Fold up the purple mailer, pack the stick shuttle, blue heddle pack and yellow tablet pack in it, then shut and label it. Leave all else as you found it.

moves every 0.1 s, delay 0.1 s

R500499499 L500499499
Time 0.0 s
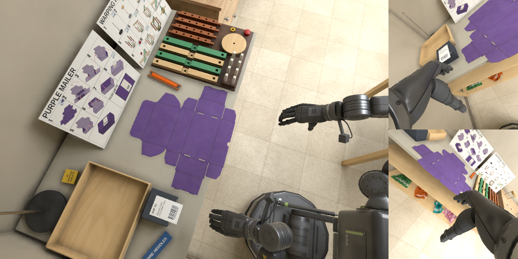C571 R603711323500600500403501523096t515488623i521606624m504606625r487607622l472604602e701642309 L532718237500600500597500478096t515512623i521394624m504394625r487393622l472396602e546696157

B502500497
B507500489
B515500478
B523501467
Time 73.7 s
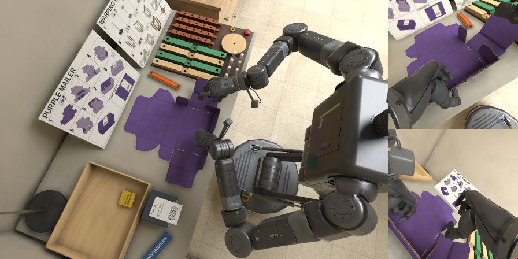C571 R513709350451587493414450489028t516517607i516577607m506544575r490540566l479539559e607694416 L518742321530592524589483457017t517477606i517434607m506457572r490458562l478460556e541706221

R507511489495502494500 L512479492t499509502i499490500r500500502l501501503
R508514485494503493500t501504500i501496500 L515475490t499505501m500500501r500500502l500500502
R508514485494503493500i500497500 L514476489500501501500t500500499
R508514485494503493500t500502500 L506484486500505505500r500501501e498489485
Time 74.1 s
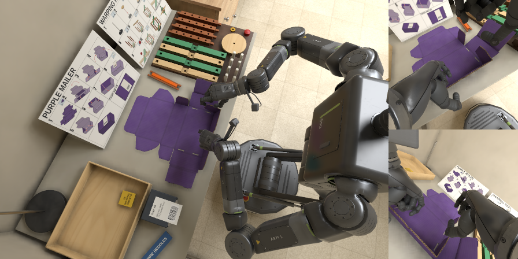C571 R516715344459590487409458496020t517522606i517571607m506544575r490540566l478539559e606698413 L523733317529592525589483457029t516484607i516424608m506457574r490458565l479461559e541703218

R508514486494503493500t500499500i500498500m500500499l501500500 L495492483500510509500
R507515486494503493500t500505499i501493498m500500497r500500497l501500498 L490496482500512511500r500501501
R507515486494503493500t500501500i500499500m500500499r500500499l501500500 L490497481500512512500
R508514486494503493500i499502501m500500501r500500501e497507492 L491497481500512512500
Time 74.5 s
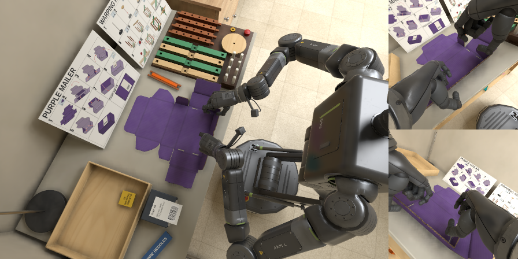C571 R520722338468593480405468503015t517525606i518566606m506544572r490540565l479539558e605702409 L519731309518596520582497443028t516483606i516424608m506457574r490460566l478461560e542698208

R508514486493503493500i499504501 L491498481500512511500
R508514486493503492500r500500501l500500501 L491497481500512511500
R508514486494503492500 L491497481500511511500
R508514487494503493500 L491498481500511512500
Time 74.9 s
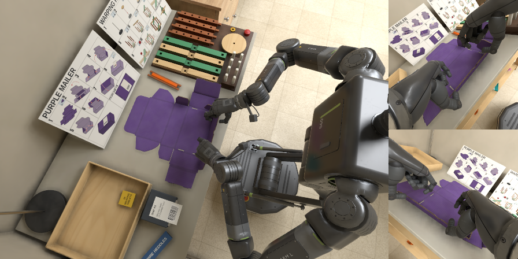C571 R524728332477593473403479510018t517524606i517570607m506544574r490540566l479539560e604706405 L515730301505598518570510430028t516483606i516424608m506457574r490460566l479461560e545692198

R507516488494502493500 L491498481500512512500
R501522494496501494500 L492498482500512512500
R495528499498501495500t500502500i500497500 L492498483500511511500
R492525503499500494500t501505500i501495500 L496499489500507506500
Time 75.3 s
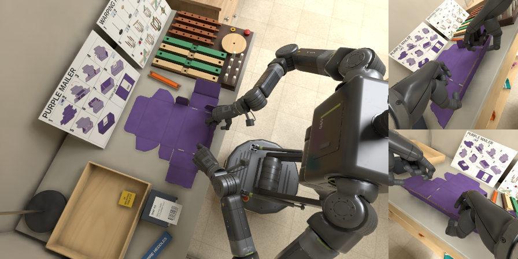C571 R524738328485593467402489514018t517524606i517570607m506544574r490540566l479539560e605710402 L511729293490598518554521419028t516483606i516424608m506457574r490460566l479461560e549685188

R494518503499500493500
R497509502499500495500i500496500
Ri500497500 L500499501
Rt500501500
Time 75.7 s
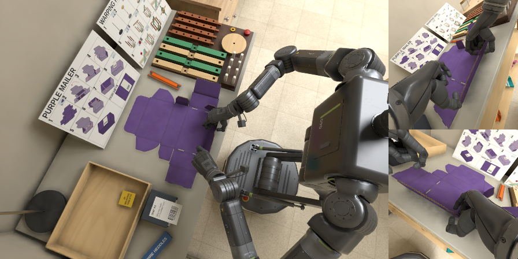C571 R523743329492594466401497514010t518529606i518565608m506544574r490540566l479539560e604710401 L510729292489598519552521417028t516483606i516424608m506457574r490460566l479461560e549684187

Rt499499499i500498499
Rt500507497i501491496m500500498r500500498l500500498
Rt500504500i500495500m500500501r500500499l500499500
Rm500500501
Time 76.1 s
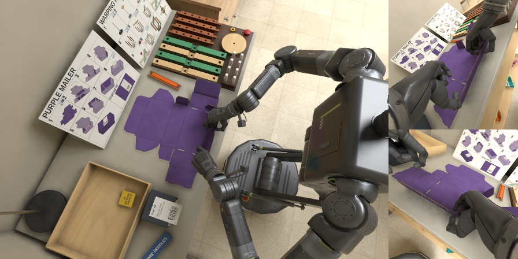C571 R523743329492594466401496514003t517533605i519558606m506543573r490540565l479539559e604710401 L510729292489598519552521418028t516483606i516424608m506457574r490460566l479461560e549684187

Rt500501502i500498502r500500501l500500501
Rt500502501i500496501
Rt500503500i500495500
Rt500504500i501495500
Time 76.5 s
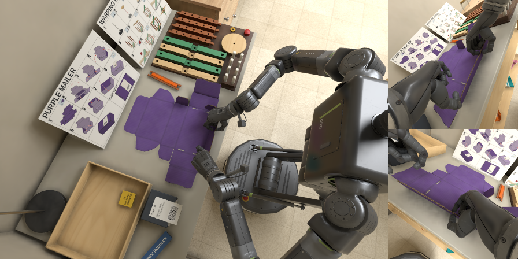C571 R523743329492594466401496514000t517535607i519555608m506543574r490540566l479539560e604710401 L510729292490598519552521418028t516483606i516424608m506457574r490460566l479461560e549684187

Rt500504500i501495500
Rt501503498i501496498
Rt501511492i502489492m500500497r500500498l500500498
Rt503518487i504483486r500500497l501500497
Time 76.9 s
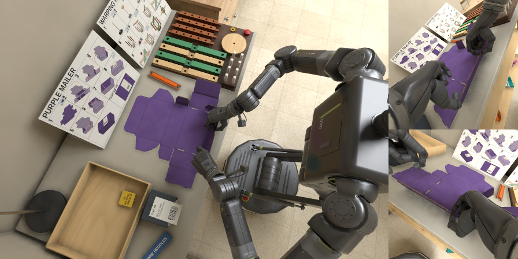C571 R523743329492594466401496514000t518536606i519553608m506543574r490540566l479539559e604710401 L510729292490598519552521418028t516483606i516424608m506457574r490460566l479461560e549684187

R500499500500500499500t503520487i504482486m500500497r500500497
R498499501499500494500i504482487m500500497r500500497l501501497
R496500502499500488500m500500497r500500497e482491500
R495500502498500486500m500500497l500500498e479489499
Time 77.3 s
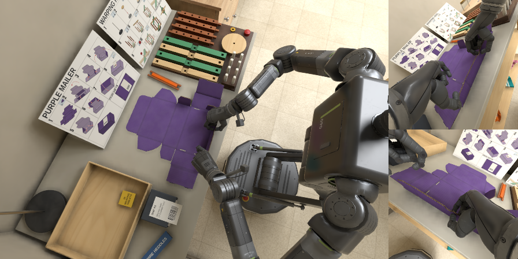C571 R522743329500594465401505514000t518537605i519552607m506544569r490541563l479540556e600708401 L510729292489598519552521418028t516483606i516424608m506457574r490460566l479461560e549684187

R495501502498500487500t502520488m500500497r500500497l500500498
R497504501499500491500
R500508501m500500497r500500497l500501498
hold
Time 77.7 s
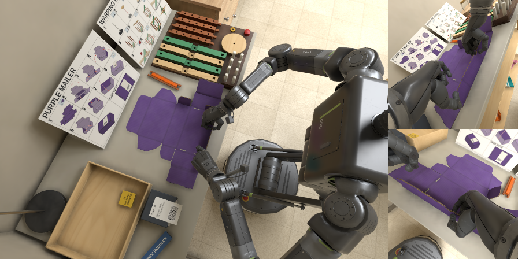C571 R521743329511592463402517513000t518537605i519551606m506544567r490541561l479540554e595706400 L510729292489598519552521417028t516483606i516424608m506457574r490460566l479461560e549684187

R502508500
Ri504484489m500500497r500501497l500501498
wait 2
Rm500500498r499501498
hold
L500500502
